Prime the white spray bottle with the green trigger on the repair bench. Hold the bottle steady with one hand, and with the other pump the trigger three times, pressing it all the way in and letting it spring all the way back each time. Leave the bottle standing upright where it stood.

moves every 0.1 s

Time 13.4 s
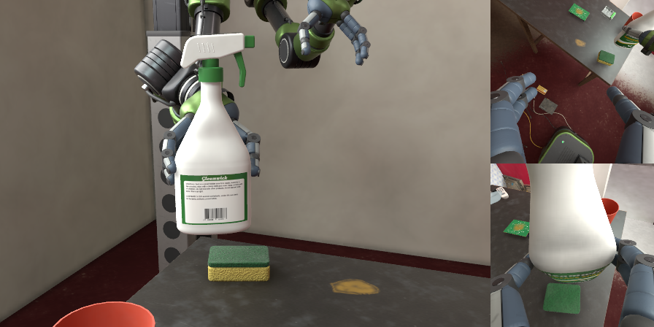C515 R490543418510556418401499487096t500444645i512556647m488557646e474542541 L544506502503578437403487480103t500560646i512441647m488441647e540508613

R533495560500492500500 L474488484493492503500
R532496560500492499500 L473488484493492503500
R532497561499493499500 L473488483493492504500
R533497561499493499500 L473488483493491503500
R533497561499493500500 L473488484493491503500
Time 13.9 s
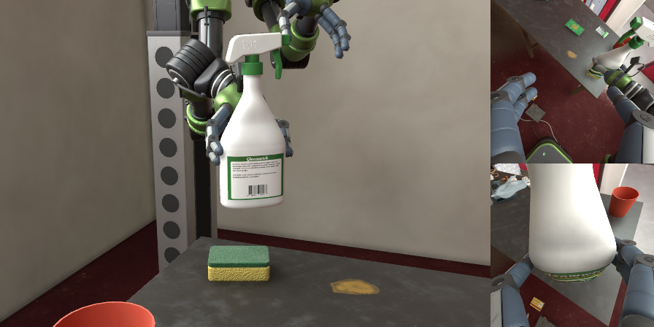C515 R505543444519556419403500477096t500444645i512556647m488557646e478550560 L533501494508572431407480469103t500560646i512441647m488441647e533509612

R533497560500492500500 L474488484493491503500
R532497559500492500500 L474488484492492503500
R529497554500493499500 L476489485493493503500
R526497548500494499500 L479490487494494503500
R520497538500495499500 L483492491496495502500
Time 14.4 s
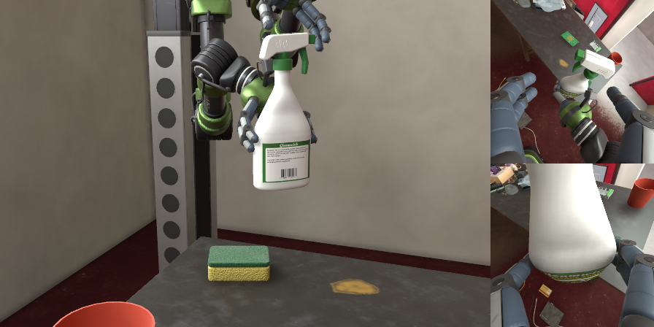C515 R518543467527556421405500468096t500444645i512556647m488557646e480554578 L523496487512565425412473461103t500560646i512441647m488441647e525508610

R514497528500496500500 L487494494497496501500
R508497517 L492496497
hold
hold
hold
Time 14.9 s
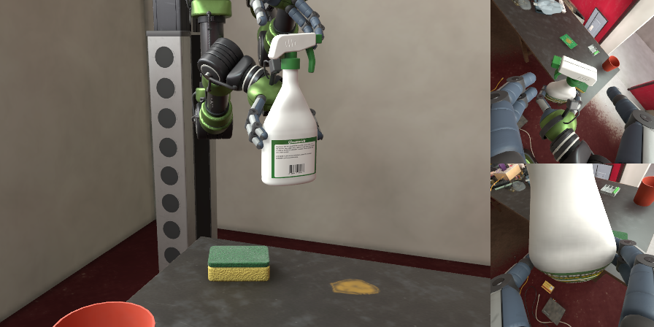C515 R521543472529556422406500465096t500444645i512556647m488557646e479554584 L521495485514564425413471459103t500560646i512441647m488441647e523507609

L500510492499501500500
L501521481498502500500t500497500i500503500m500503500
L503528473t500495501i500504501m500504501
L504526472t500498500i500502500m500502500
L504521477t500494500i500505500m500505500
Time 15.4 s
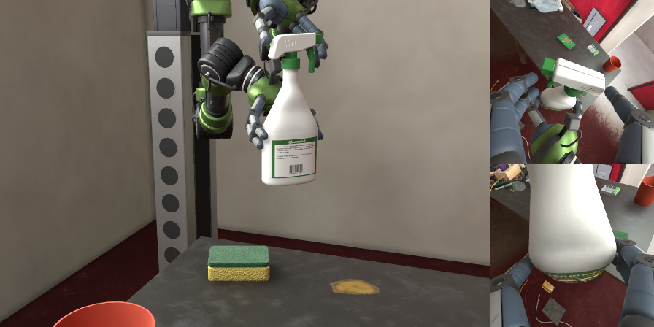C515 R521543472529556422406500465096t500444645i512556647m488557646e479554584 L522504475513563423412471461096t500557646i512444647m488444647e524503607

L503515483t500486500i500511500m500511500
L501508491t500498500i500502500m500502500
Lt500504499i500497499m500497499
Lt500507499m500494499
R499497502 Lt500505499
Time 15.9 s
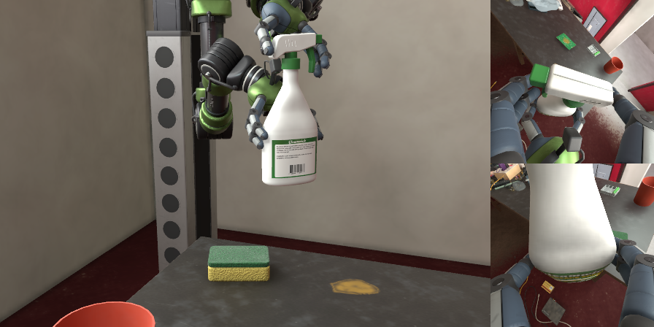C515 R521543472529556422406499465095t500444645i512556647m488557646e479554584 L523508472513563423413471461095t500557645i512445646m488445646e524498605

Lt500502500i500498500m500498500
Lt500499500
Lt500499500
hold
hold
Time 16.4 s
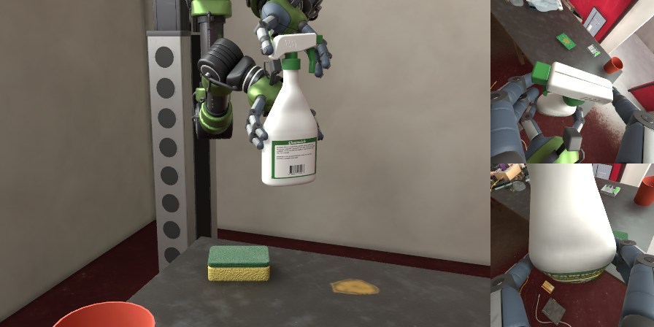C515 R521543472529556422406500465095t500444645i512556647m488557646e479554584 L522508472513563423412471461097t500557645i512444646m488443646e524498605

hold
L497498502t500491500i500509500m500509500
L496498501t500487500i500512500m500512500
L495497501t500487500i500512500m500512500
L496497501t500496500i500501500m500502500
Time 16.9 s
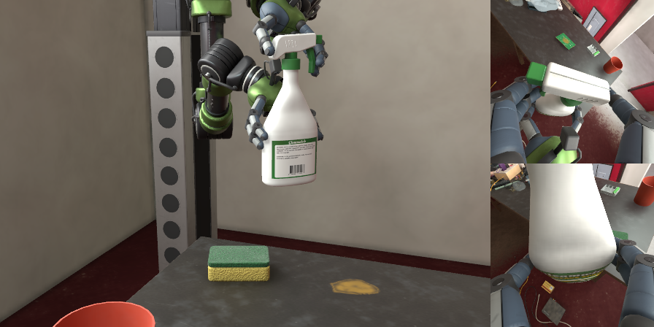C515 R521543472529556422406500465095t500444645i512556647m488557646e479554584 L522507471513563423412471461083t500550645i512453646m488448646e524498605

Lt500488500i500506500m500511500
Lt500479499i500513500m500519500
Lt500476498i500517500m500523500
Lt500474496i500520498m500526498
Lt500474495i500519497m500525497
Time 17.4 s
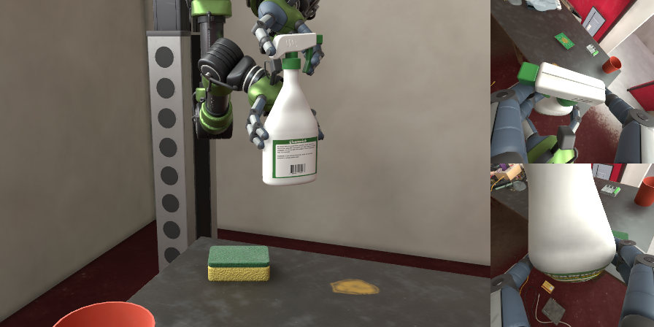C515 R521543472529556422406499465096t500444645i512556647m488557646e479554584 L521507471512563423413470462068t500543645i512460647m488457647e523498605

Lt500473495i500519496m500523496
Li500517497
L501498502500500499500m500521497
hold
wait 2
L502499503t500487499i500508499m500511499
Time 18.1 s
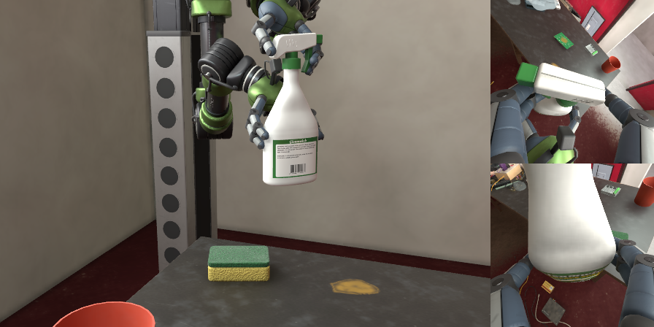C515 R521543472529556422407499465096t500444645i512556647m488557646e479554584 L521507471511563423412470462067t500543645i512461646m488457647e524498605

L503499503t500499500i500501500m500500501
L504500504t500501500i500499500m500498500
L505500504
Lt500498500i500499500m500502500
Lt500499500i500498500m500502500
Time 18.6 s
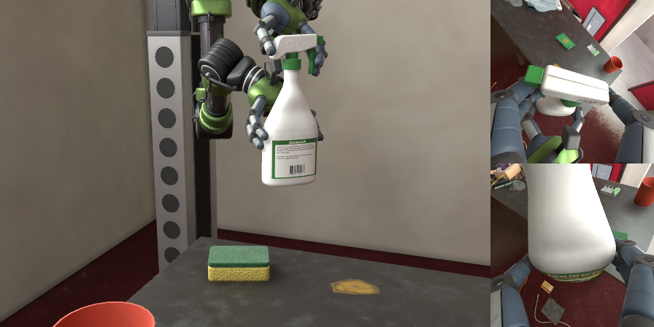C515 R521543472529556422406499465096t500444645i512556647m488557646e479554584 L522507472512563423412471462080t500550645i512457647m488450647e524498605

Lt500506500i500487500m500494500
Lt500509501i500483500m500491500
Lt500509501i500484499m500491500
Lt500505501i500494500m500497500
Lt500500501i500501500m500502500
Lt500498500
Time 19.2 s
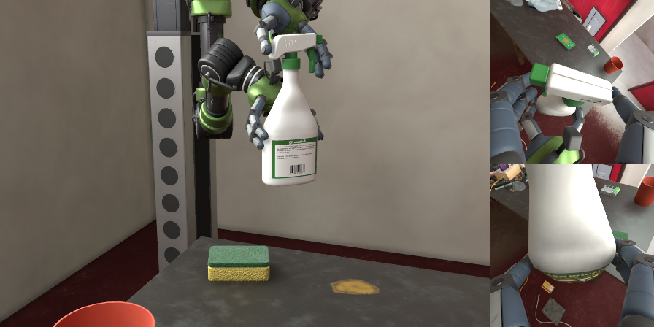C515 R521543472529556422406500465096t500444645i512556647m488557646e479554584 L522508472512563423412471462100t500559646i512442647m488442647e524499605

Lt500498500
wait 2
Lt500497500i500504500m500504500
L498498502t500489500i500512500m500512500
L497498501t500489500
L495497500t500494500i500511500m500511500
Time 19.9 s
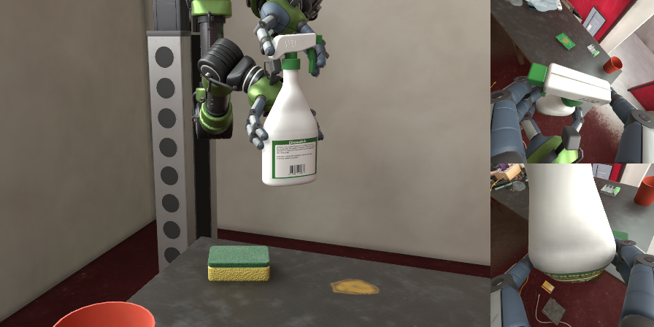C515 R521543472529556422406500465096t500444645i512556647m488557646e479554584 L522507472512563423412471462084t500552646i512453647m488449647e524498605

L495497500t500496500i500501500m500504500
Lt500486500i500506500m500513500
Lt500476498i500513499m500520499
Li500515499m500522499
Lt500475496i500520497m500526497
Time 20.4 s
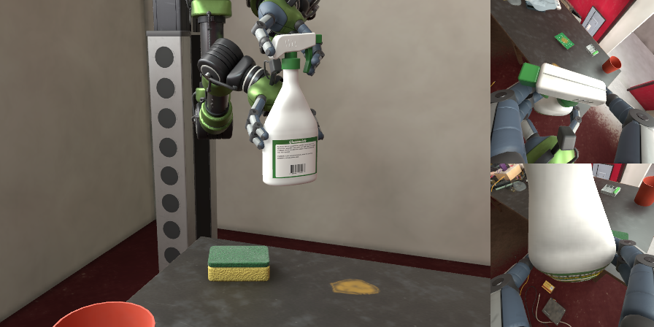C515 R521543472529556422406500465095t500444645i512556647m488557646e479554584 L521507471512563423412470462071t500544645i512459647m488454647e523498605

Lt500475495i500520497m500526496
Lt500474495i500519497m500524496
Lt500474495
Lm500523497
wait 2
L502499503t500487499i500508499m500512499
L504499504t500499500i500500501m500501500
L505499504t500501500i500499500m500498500
